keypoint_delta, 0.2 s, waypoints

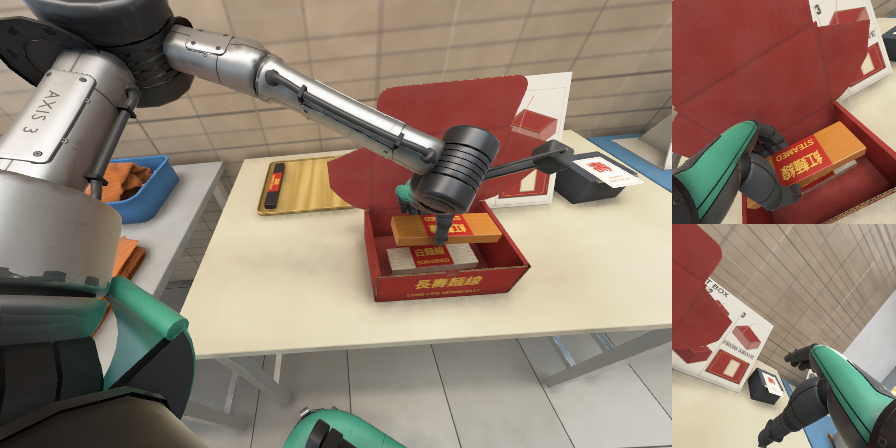R 474 249 244, 13 78 62, 17 -63 76, 96, tips 15 -12 123, 21 106 124, 4 106 125, -13 107 122, -28 104 102. L 149 326 301, 19 98 1, 3 1 -100, 51, tips 14 -13 124, 21 -79 125, 4 -79 125, -13 -79 121, -27 -88 110. Base. Head 28 38. Camera 461, -6 72 69, 100 8 0

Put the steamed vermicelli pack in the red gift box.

R500500500t500500500i500500500m500500500r500500500l500500500 L499506502501501514502501484t500478496i500512498m500507499r500503500l500499499 B500500500
